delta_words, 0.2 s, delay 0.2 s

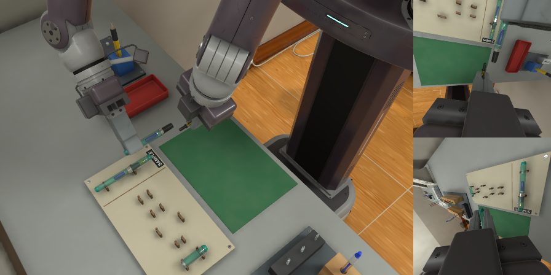R -133 568 390, 42 73 -54, -44 68 58, 11. L -21 566 447, -20 94 26, -59 -33 74, 5. Base. Camera 721, 0 81 58, 100 0 0

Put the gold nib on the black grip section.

R right 0 close 10 L left 13 up 3 away 12 tipaway 0 close 4 B500500500
